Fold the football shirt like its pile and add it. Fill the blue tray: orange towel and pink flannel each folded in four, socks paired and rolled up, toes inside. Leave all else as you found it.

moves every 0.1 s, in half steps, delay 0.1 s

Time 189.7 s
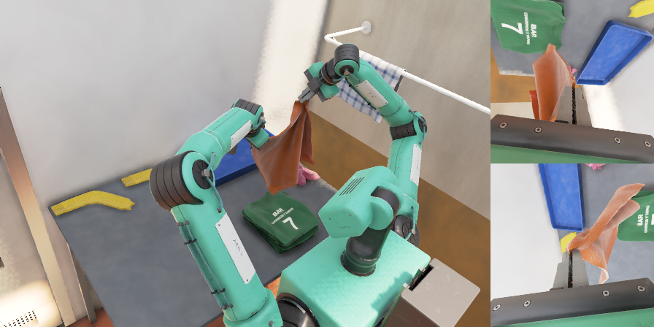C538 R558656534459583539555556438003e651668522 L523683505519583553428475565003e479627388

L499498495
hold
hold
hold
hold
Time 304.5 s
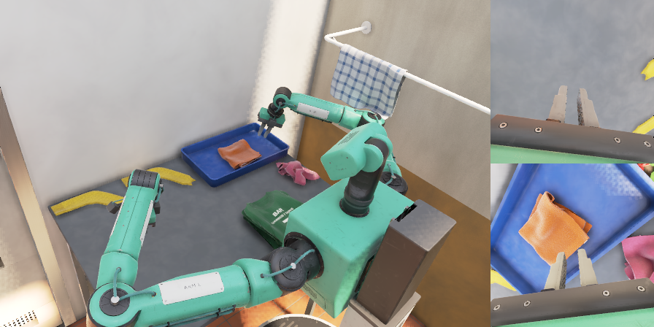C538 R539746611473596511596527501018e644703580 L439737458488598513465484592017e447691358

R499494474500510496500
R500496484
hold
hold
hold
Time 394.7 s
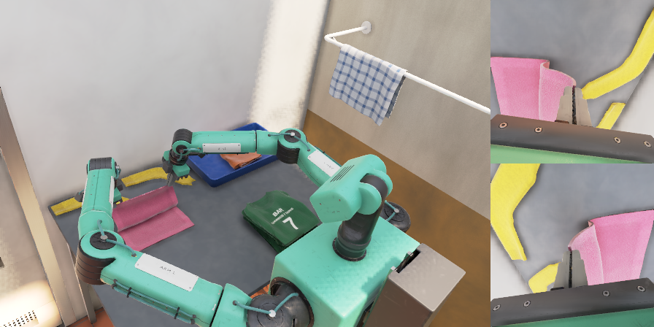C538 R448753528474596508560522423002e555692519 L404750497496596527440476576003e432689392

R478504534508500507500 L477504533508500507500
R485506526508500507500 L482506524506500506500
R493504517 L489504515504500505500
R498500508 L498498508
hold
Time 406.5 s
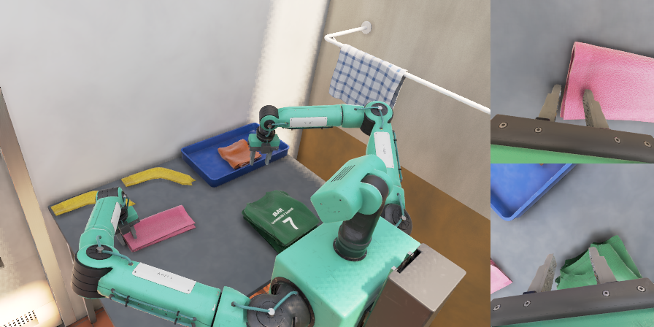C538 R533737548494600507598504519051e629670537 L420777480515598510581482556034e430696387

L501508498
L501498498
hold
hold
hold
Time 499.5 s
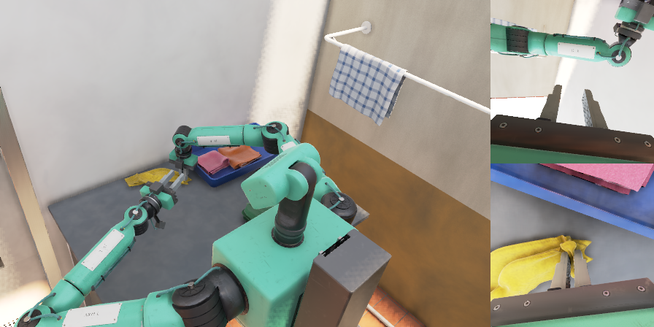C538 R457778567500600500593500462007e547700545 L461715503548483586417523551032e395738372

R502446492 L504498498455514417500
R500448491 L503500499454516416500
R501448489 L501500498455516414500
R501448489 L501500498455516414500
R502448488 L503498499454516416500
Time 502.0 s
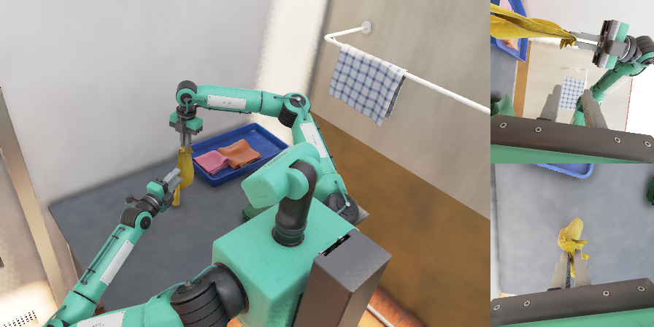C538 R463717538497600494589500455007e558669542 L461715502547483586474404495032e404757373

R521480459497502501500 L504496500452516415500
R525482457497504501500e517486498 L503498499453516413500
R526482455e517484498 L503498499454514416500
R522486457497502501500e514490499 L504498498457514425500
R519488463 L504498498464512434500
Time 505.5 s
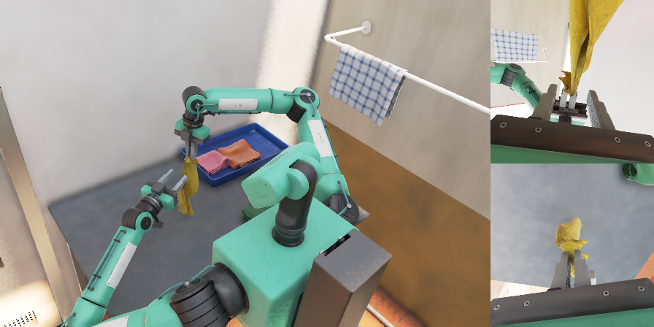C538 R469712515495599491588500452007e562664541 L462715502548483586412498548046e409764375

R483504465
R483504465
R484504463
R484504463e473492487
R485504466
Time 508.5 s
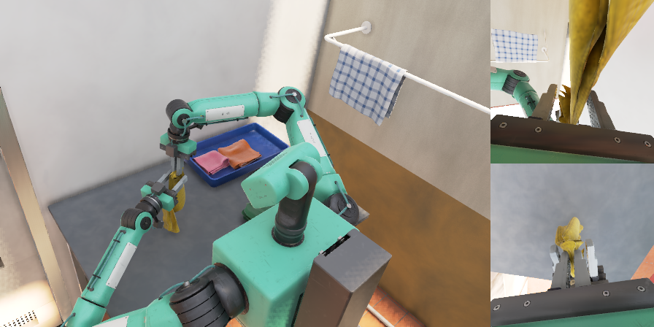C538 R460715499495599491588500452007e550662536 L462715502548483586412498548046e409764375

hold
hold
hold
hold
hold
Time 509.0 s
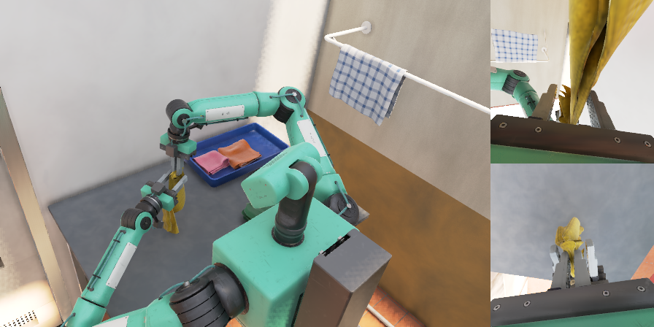C538 R460715499495599491588500452007e550662536 L462715502548483586412498548046e409764375

hold
hold
L503498499500500500460
L503498499500500500490
L503498499500500500490
L503498499500500500490
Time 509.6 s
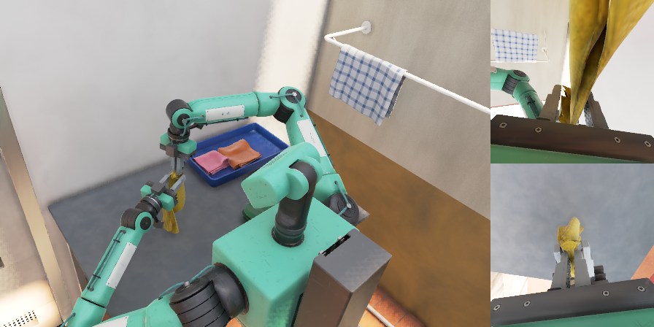C538 R460715499495599491588500452007e550662536 L461715502548483586412499548036e409764375

L503498499500500500490
L503498499500500500490
L503496499500500500490
L503496499500500500493
L504498498502500501493
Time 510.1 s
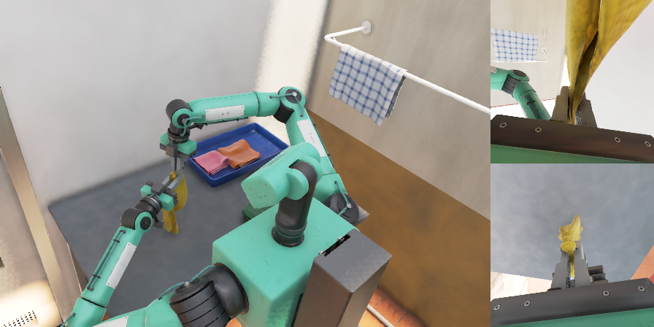C538 R460715499495599491588500452007e550662536 L461715502548483586412499548013e409764375

hold
hold
hold
hold
hold
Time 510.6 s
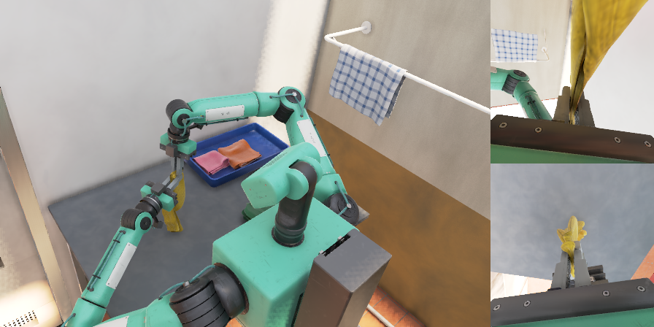C538 R460715499495599491588500452007e550662536 L461715502547482586412498548008e409764375

hold
hold
hold
hold
hold
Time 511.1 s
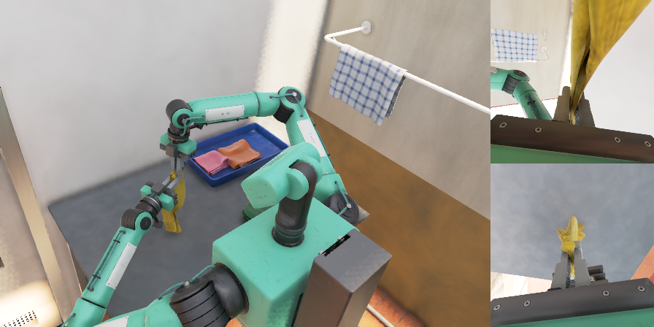C538 R460715499495599491588500452007e550662536 L461715502547482586412498548008e409764375

hold
hold
hold
hold
hold
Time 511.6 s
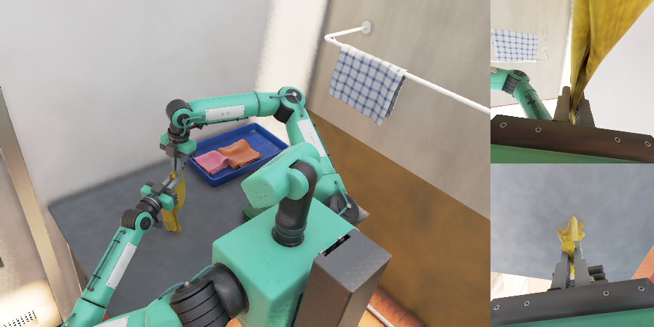C538 R460715499495599491588500452007e550662536 L461715502547482586412498548008e409764375

hold
hold
hold
hold
hold
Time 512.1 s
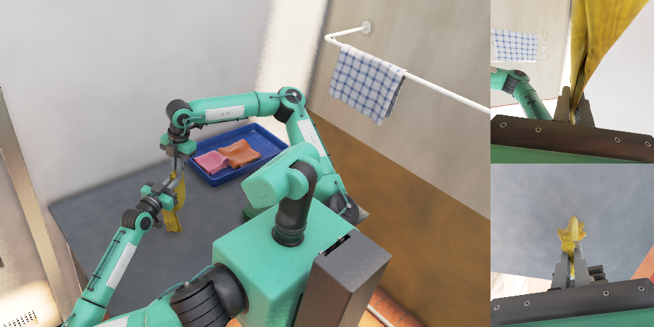C538 R460715499495599491588500452007e550662536 L461715502547482586412498548008e409764375

hold
hold
hold
hold
hold
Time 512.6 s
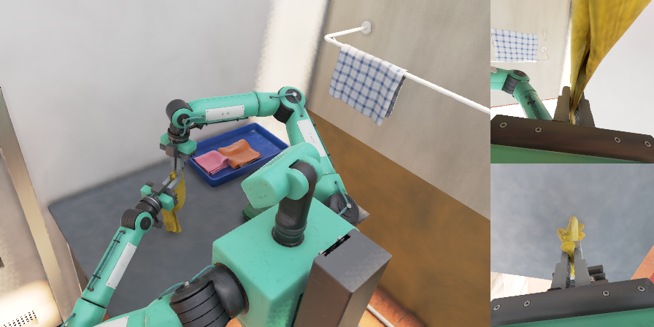C538 R460715499495599491588500452007e550662536 L461715502547482586412498548008e409764375

hold
hold
hold
hold
hold
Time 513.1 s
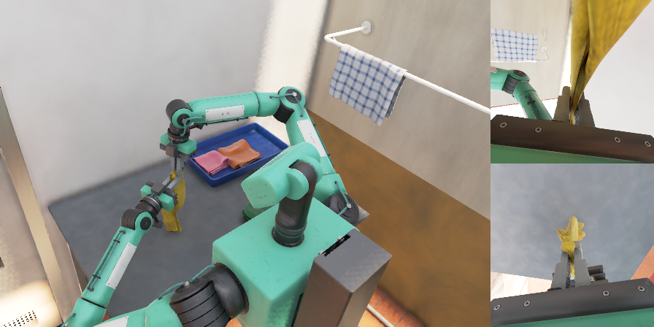C538 R460715499495599491588500452007e550662536 L461715502547482586412498548008e409764375

hold
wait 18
R503498499500500500515
hold
hold
hold
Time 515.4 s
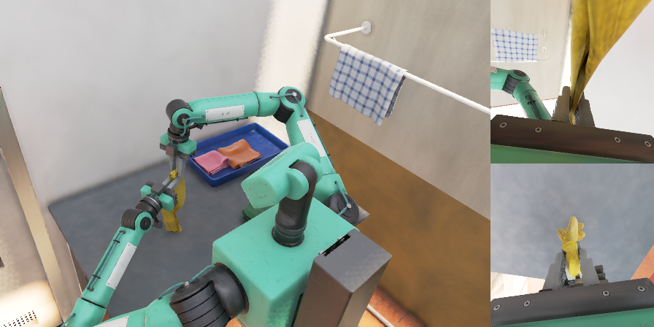C538 R460715499495599491588499452022e550662536 L461715502548482586412498548008e409764374

hold
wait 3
R503482499
R504466500
R505458503
R508460507499500502500
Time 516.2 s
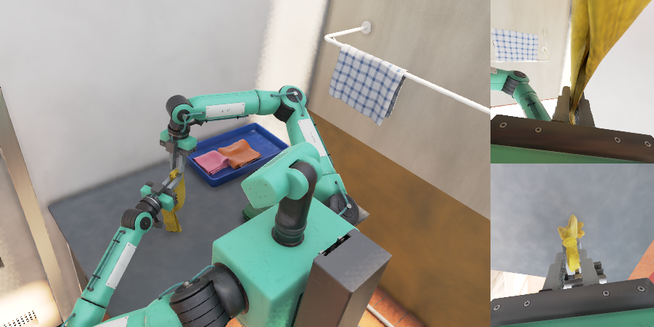C538 R460710499495599491588500452022e550661536 L461715502548482586412498548008e409764374

R512472516489500507500
R516488525479500513500
R523496536473502515500
R526496543470500515500 L503498502
R525496542472500516500
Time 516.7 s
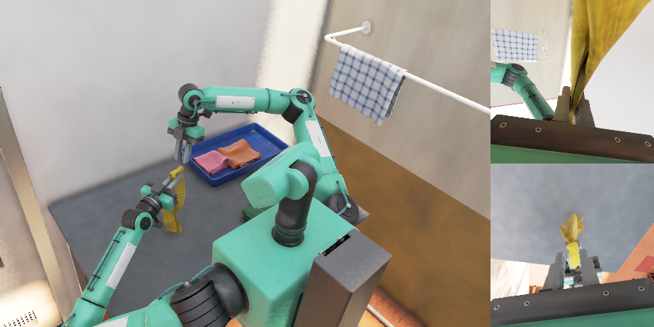C538 R464705507485595472588500452022e563668543 L461715502548482586412498548008e409764375

R524498539473500515500e551544527
R522500531473500515500
R516502525473500515500
R513508521473500515500
R512512519473500515500
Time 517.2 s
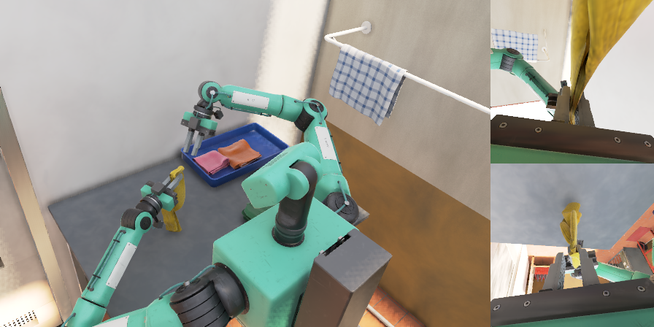C538 R469705515473583452587500451022e574678548 L462715502548482586412498548008e409764375

R513514517472500516500
R512518516473500515500
R509520512476500514500
R505518507479500513500
R504514505483500509500
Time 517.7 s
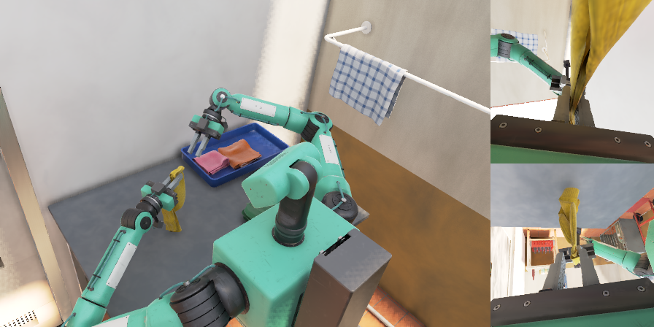C538 R472710520462564433587500451022e583693552 L462715502548482586412498548008e409764375

R503508502487500506500
R503504499
hold
hold
hold
hold
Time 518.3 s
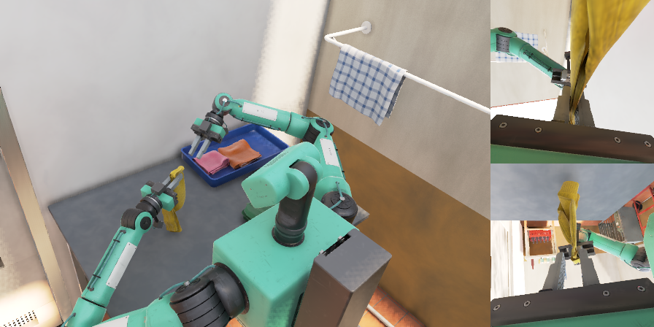C538 R472712521460558429587500451022e585699553 L462715502548482586412498548008e409764375

L503498499505496515500
L504498498515494530500
L502496497524492543500
L501498498529492551500
L501498498529490554500
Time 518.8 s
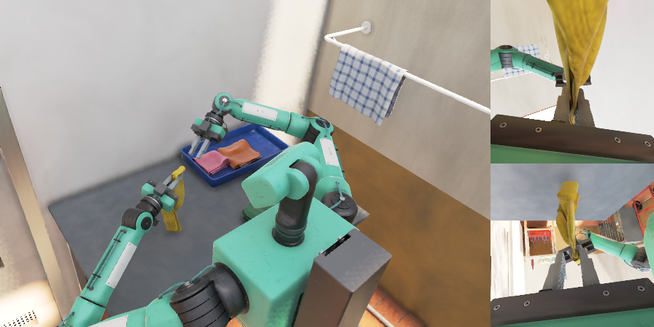C538 R472712521460558429587500451022e585698553 L462715502547483586414470541008e408763374

L501498498529490554500
L502498497531490555500
L501498498530490556500
L503496499530490556500
L503496499531490555500
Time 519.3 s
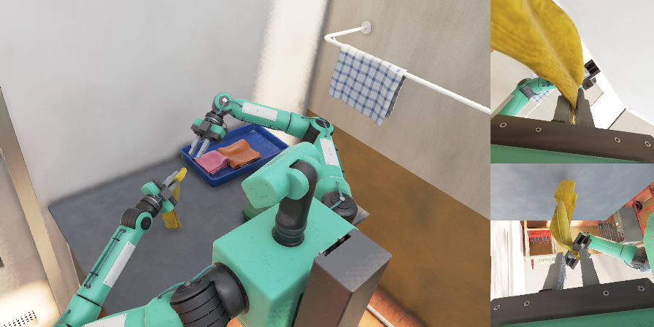C538 R472712521460558429587500451022e585698553 L462715502548483586440422518008e405759374

L502498497531490555500
L502498497530490556500
L504498498530490556500
L503498499531490555500
L501498498531490555500e490480501
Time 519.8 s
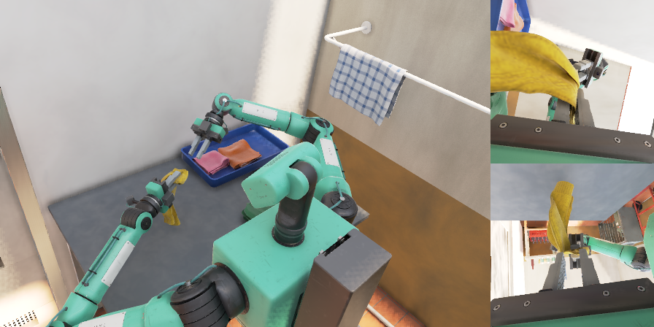C538 R472712521460558429587500451022e585698553 L462715502548483586492402484008e403755373

L501498498529490554500
L504498498528490555500e488478500
L504498498530490556500e496494502
L504496498531490555500e505508503
L504498498531490555500
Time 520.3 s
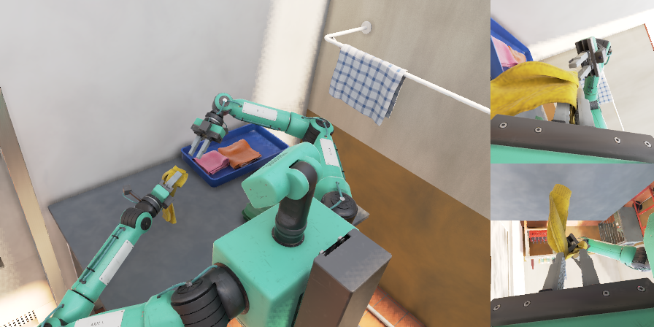C538 R472713521460558429587500451022e585699553 L461715502548483586539416462008e401751372

L504496498530490556500
L503496499530490556500e502508504
L503498499531490555500
L503500499531490555500
L502496497530490556500
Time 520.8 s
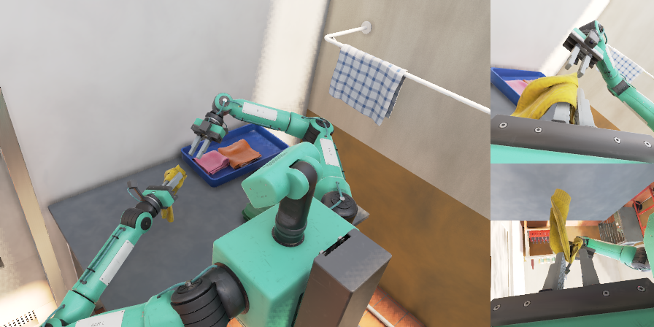C538 R472713521460558429587500451022e585698553 L461715502548483586579466449008e401751373

L504496498530490556500e504508505
L504498498531490555500
L503500499531490555500
L501496498531488555500
L504498498531490555500e503508502
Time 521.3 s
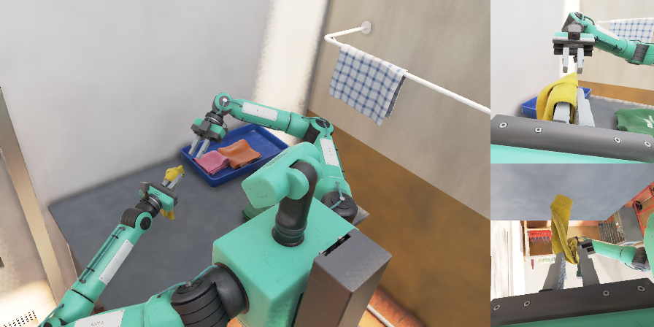C538 R472712521460558429587500451022e585698553 L461715502548483586587519455008e401751372

L504498498528490555500
L503498499530490556500e496494502
L501496498531490555500
L502498497531490555500e503506502
L504498498530490556500
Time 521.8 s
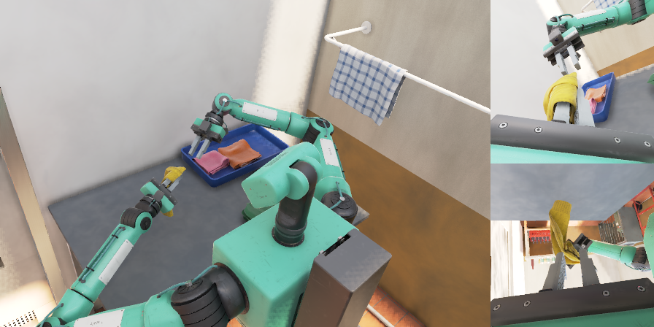C538 R472712521460558429587500451022e585698553 L461715502548483586563575480008e401751372

L504498498528490553500
L503496499523492541500
L503498499516494528500
hold
L504498498502500504500
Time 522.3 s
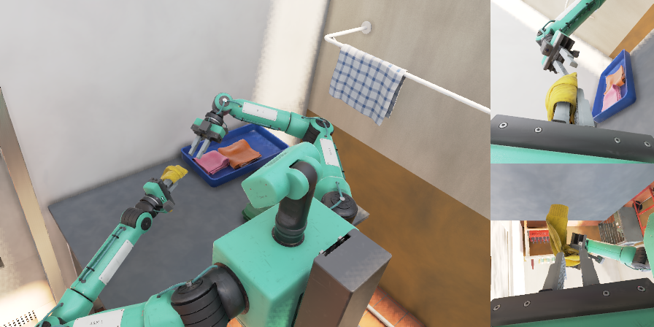C538 R472712521460558429587500451022e585698553 L461715502547483586537593498008e400750372

hold
hold
hold
hold
hold
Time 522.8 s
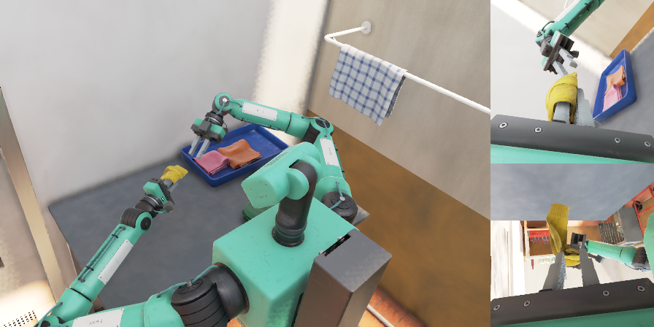C538 R472712521460558429587500451022e585698553 L462715502548483586536593498008e400749372

hold
hold
hold
hold
hold
L501496498503498511500
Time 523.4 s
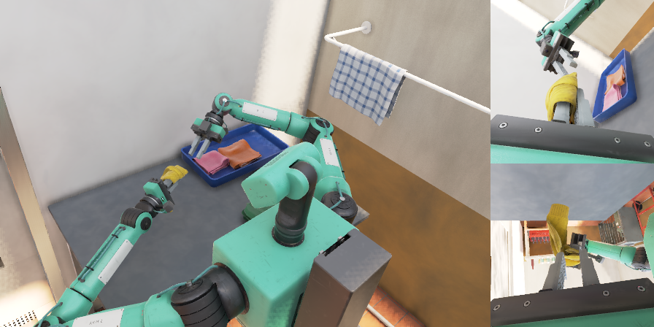C538 R472712521460558429587500451022e585698553 L461715502548483586537593498008e400749372

L501496498504496521500
L501498498507496527500
L501498498509496533500
L499496497509496537500
L501498498509496537500
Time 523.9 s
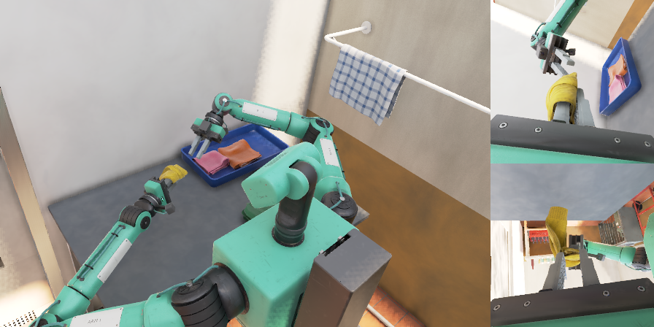C538 R472713521460558429587500451022e585698553 L461715502548489587514599505008e398745372

L499498497509498537500
L499500497509498537500
L498496499509498537500
L500498500510500535500
L498498499509500537500e491470504
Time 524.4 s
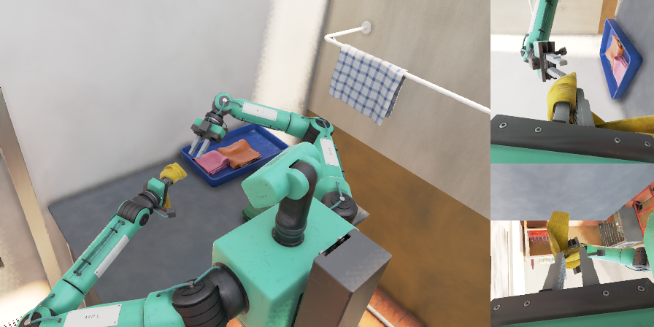C538 R472712521460558429587500451022e585698553 L460715502548498588479597513008e395736372

L499498497509502537500
L499498497509502537500
L498498499509502537500
L501498498509504537500
L499496497510504535500
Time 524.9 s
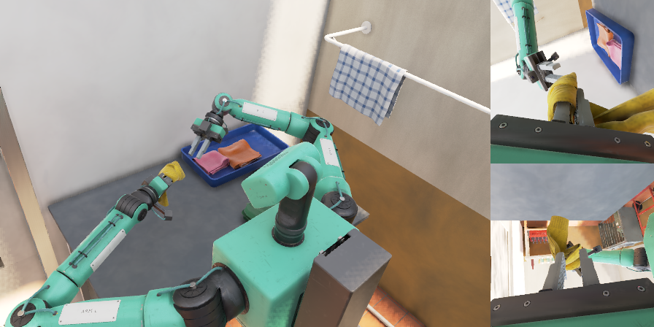C538 R472712521460558429587500451022e585698553 L460715502548507587450584521008e393730372

L499498497510504535500
L499498497509504537500
L498498499509506537500
L498498499511506536500
L498498499513506533500
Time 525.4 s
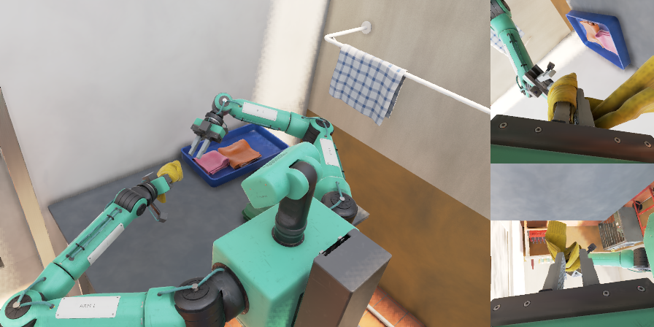C538 R472712521460558429587500451022e585698553 L459715503548517586424557531008e391721373

L501498498516506532500
L501498498517508530500
L499498497517508530500
L498498499517506530500
L498498499517506530500
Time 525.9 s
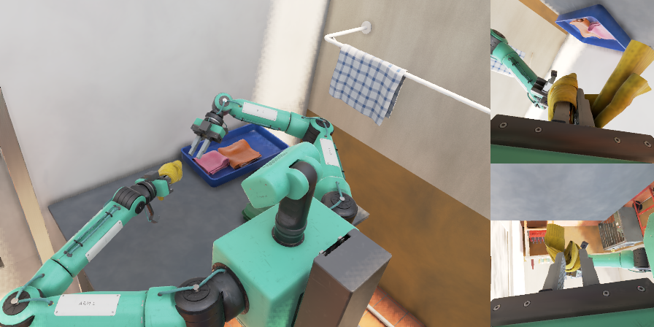C538 R472713521460558429587500451022e585698553 L458715502548518586414530542008e391719372

L501498498515506527500e499488502
L503498499510504519500e496468500
L507498499509504517500e495424504
Re496500500 L501498498511504518500e497384501
L495496497512504523500e504374500
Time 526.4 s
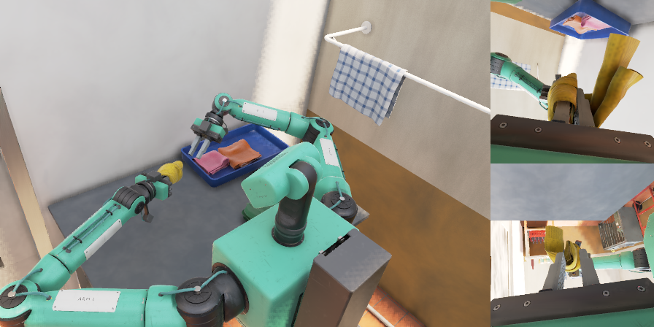C538 R472712521460558429587500451022e585698553 L458715503548518586412505548008e390710372

L495498497515504527500e506406501
L501498498512504523500
L503502499507504516500
hold
hold
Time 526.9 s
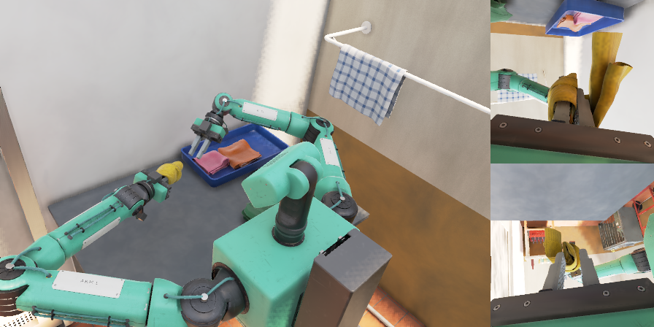C538 R472713521460558429587500451022e585698553 L457715503548518586415482550008e391690372

L504498498
hold
hold
hold
hold
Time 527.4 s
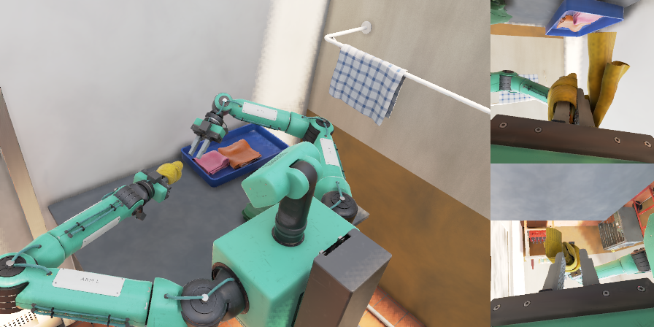C538 R472712521460558429587500451022e585698553 L457715503548518586416482551008e391689372

hold
hold
hold
L504500498504502509500
L504498498508504518500
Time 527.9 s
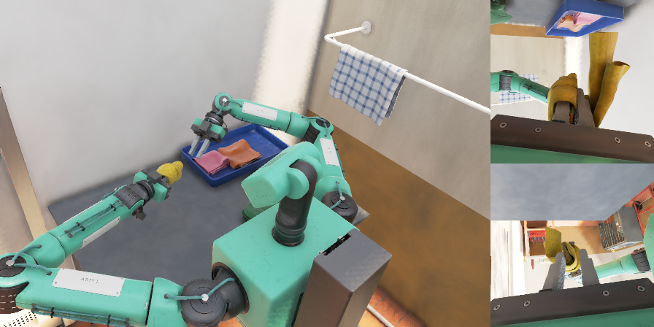C538 R472713521460558429587500451022e585698553 L457715503548518586416481551008e391689372

L505498499512504528500
L505498499513506533500
L503500499513508533500
L504496500513508533500
L505498499512508535500
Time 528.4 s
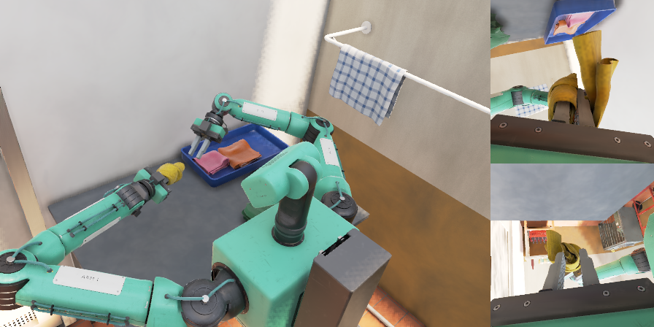C538 R472712521460558429587500451022e585698553 L457715503547521586426456551008e392686373

L505498499512508535500
L504498498513508533500
L504498498513510533500
L504498498512510535500
L503496499512510535500
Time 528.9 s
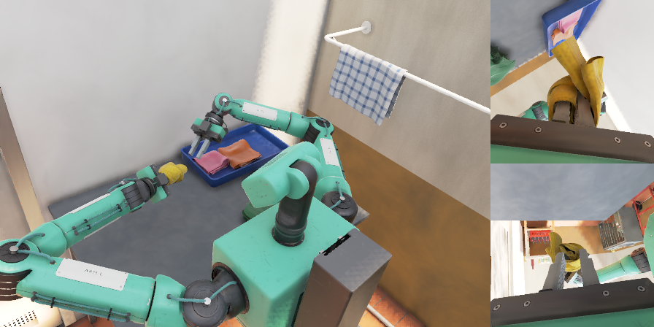C538 R472713521460558429587500451022e585698553 L458715503547525585449430549008e393679374

L504498500513510533500
L504498500513510533500
L504498498513510533500
L504498498513510533500
L504498498513512533500
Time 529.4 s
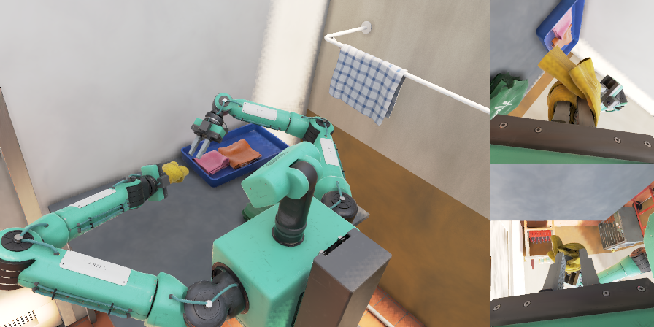C538 R472713521460558429587500451022e585698553 L459715503546529584479412542008e395673375

L504496498514512531500
L504498498516512532500
L504498498516512532500
L505498499517512530500
L505498499517512530500
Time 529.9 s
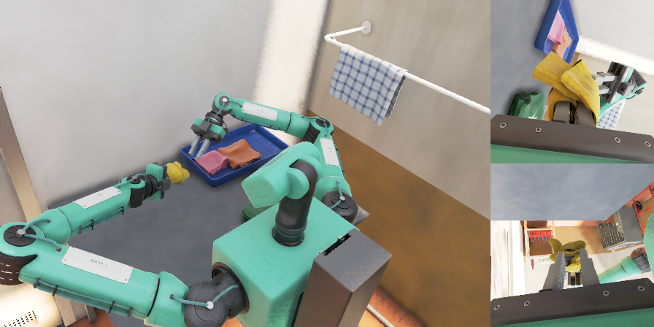C538 R472713521460558429587500451022e585698553 L459715503546531583511405530008e397670376

L503498499517510530500
L503498499517510530500
L504498498517512530500
L504498498515512530500
L504498498512508523500
